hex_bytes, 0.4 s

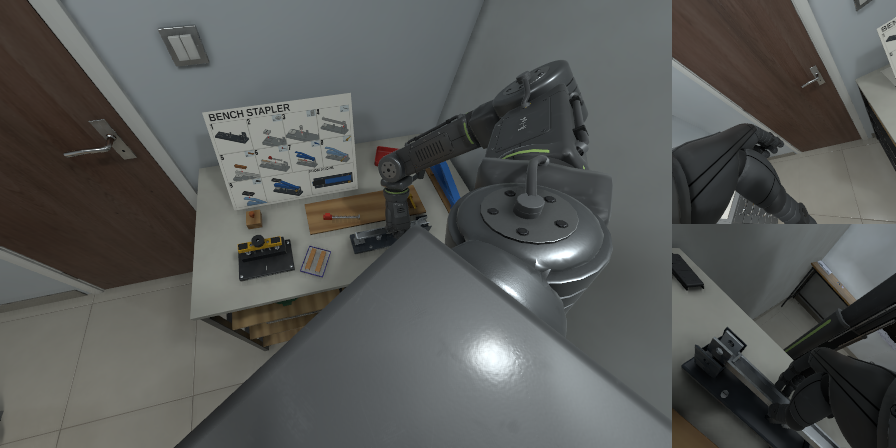R 173 659 393, -6 99 16, 24 17 -96, 14, tips 12 25 104, 19 52 105, 5 52 105, -9 36 47, -18 35 42. L -527 273 0, 0 100 0, 68 0 -73, 81, tips 13 10 103, 18 -89 104, 3 -90 105, -11 -90 102, -24 -88 86. Base. Camera 720, 0 85 52, 100 0 0

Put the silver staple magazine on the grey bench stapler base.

7FF82083B7F07FE801FF07F07F7800800800800800800800800800800800800800800800800800800800000800800800800800800800800800800800800800800800800800800
